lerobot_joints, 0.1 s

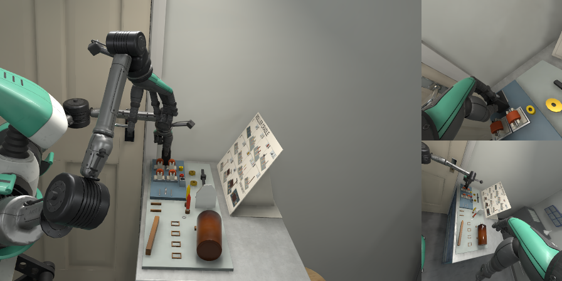R joints 140 44 -60 84 -67 109 -168, 404 -169 1305, 0 -1 -100, 70 71 -1, 96, tips 15 -12 123, 21 106 124, 4 106 125, -13 107 122, -28 104 102. L joints 118 62 -101 84 57 -99 97, 585 482 945, 1 6 -100, -18 -98 -6, 0, tips 15 -40 124, 24 -54 125, 6 -54 125, -10 -43 56, -22 -42 51. Torso joints 169. Base. Camera 260 -1162 1648, 28 89 -35, 96 -26 10
{"right_j1.pos": 139.6, "right_j2.pos": 44.2, "right_j3.pos": -59.6, "right_j4.pos": 83.8, "right_j5.pos": -67.3, "right_j6.pos": 108.8, "right_j7.pos": -167.7, "right_grip.pos": 100, "right_thumb_x.pos": 14.9, "right_thumb_y.pos": -12.1, "right_thumb_z.pos": 123.1, "right_index_x.pos": 21.1, "right_index_y.pos": 105.7, "right_index_z.pos": 124.2, "right_middle_x.pos": 4.0, "right_middle_y.pos": 106.3, "right_middle_z.pos": 125.3, "right_ring_x.pos": -12.5, "right_ring_y.pos": 106.7, "right_ring_z.pos": 121.6, "right_little_x.pos": -28.1, "right_little_y.pos": 104.4, "right_little_z.pos": 102.2, "left_j1.pos": 117.8, "left_j2.pos": 61.8, "left_j3.pos": -101.4, "left_j4.pos": 84.0, "left_j5.pos": 56.6, "left_j6.pos": -98.9, "left_j7.pos": 96.9, "left_grip.pos": 0, "left_thumb_x.pos": 15.2, "left_thumb_y.pos": -39.8, "left_thumb_z.pos": 123.8, "left_index_x.pos": 23.8, "left_index_y.pos": -53.8, "left_index_z.pos": 125.3, "left_middle_x.pos": 6.1, "left_middle_y.pos": -53.6, "left_middle_z.pos": 124.9, "left_ring_x.pos": -9.8, "left_ring_y.pos": -43.2, "left_ring_z.pos": 55.8, "left_little_x.pos": -21.7, "left_little_y.pos": -42.0, "left_little_z.pos": 50.8, "t1.pos": 168.7, "forward.pos": 0.0, "left.pos": 0.0, "turn_left.pos": 0.0}

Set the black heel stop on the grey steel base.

{"right_j1.pos": 139.6, "right_j2.pos": 44.2, "right_j3.pos": -59.6, "right_j4.pos": 83.8, "right_j5.pos": -67.4, "right_j6.pos": 108.8, "right_j7.pos": -167.7, "right_grip.pos": 100, "right_thumb_x.pos": 14.9, "right_thumb_y.pos": -12.0, "right_thumb_z.pos": 123.1, "right_index_x.pos": 21.1, "right_index_y.pos": 105.6, "right_index_z.pos": 124.3, "right_middle_x.pos": 3.9, "right_middle_y.pos": 106.3, "right_middle_z.pos": 125.3, "right_ring_x.pos": -12.6, "right_ring_y.pos": 106.7, "right_ring_z.pos": 121.6, "right_little_x.pos": -28.2, "right_little_y.pos": 104.3, "right_little_z.pos": 102.2, "left_j1.pos": 117.8, "left_j2.pos": 61.8, "left_j3.pos": -101.4, "left_j4.pos": 84.0, "left_j5.pos": 56.7, "left_j6.pos": -98.9, "left_j7.pos": 96.9, "left_grip.pos": 0, "left_thumb_x.pos": 14.2, "left_thumb_y.pos": -39.8, "left_thumb_z.pos": 123.8, "left_index_x.pos": 23.8, "left_index_y.pos": -52.8, "left_index_z.pos": 125.3, "left_middle_x.pos": 6.1, "left_middle_y.pos": -52.6, "left_middle_z.pos": 124.9, "left_ring_x.pos": -9.9, "left_ring_y.pos": -43.5, "left_ring_z.pos": 55.6, "left_little_x.pos": -21.0, "left_little_y.pos": -41.2, "left_little_z.pos": 51.5, "t1.pos": 168.7, "forward.pos": 0.0, "left.pos": 0.0, "turn_left.pos": 0.0}
